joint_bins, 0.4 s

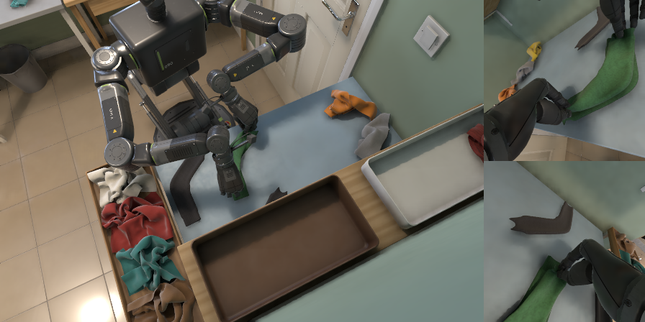R joints 88 27 -75 89 -135 92 -104, 617 -128 43, -2 1 -100, 94 -34 -2, 0, tips 15 38 125, 19 52 126, 8 50 127, -12 47 122, -28 49 109. L joints 104 22 -98 122 54 -101 114, 454 47 43, 7 2 -100, -96 -28 -7, 0, tips 14 -38 125, 20 -51 126, 5 -51 126, -12 -47 122, -28 -49 109. Torso joints 192. Base. Camera 902 -295 1043, -33 23 -92, 62 78 -3

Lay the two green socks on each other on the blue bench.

124 124 125 122 123 121 130 0 128 128 128 128 128 128 128 128 128 128 128 128 128 128 128 122 133 125 123 124 136 123 1 128 128 128 128 128 128 128 128 128 128 128 128 128 128 128 128 128 128 128
